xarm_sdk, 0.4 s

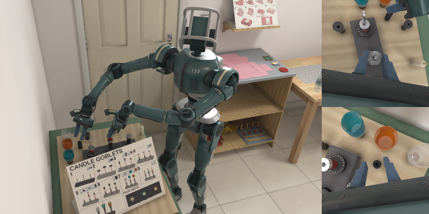R 655 -325 945, 49 6 -87, 14 -99 1, 38. L 566 -156 1010, 31 -40 -86, -78 -63 1, 30. Base. Camera 1420 933 2115, -63 -54 -56, -67 75 3
right.set_servo_cartesian([654.5, -325.2, 944.5, 179.6, -29.4, 8.0])
right.set_gripper_position(290)
left.set_servo_cartesian([565.8, -156.1, 1009.9, 179.5, -30.5, -50.9])
left.set_gripper_position(230)
base.move(0.0, 0.0, 0.0)

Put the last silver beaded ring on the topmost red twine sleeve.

right.set_servo_cartesian([654.4, -325.3, 944.6, 179.6, -29.4, 8.0])
left.set_servo_cartesian([565.8, -156.1, 1008.0, 179.6, -30.5, -51.4])
left.set_gripper_position(346)
base.move(0.0, 0.1, 0.0)
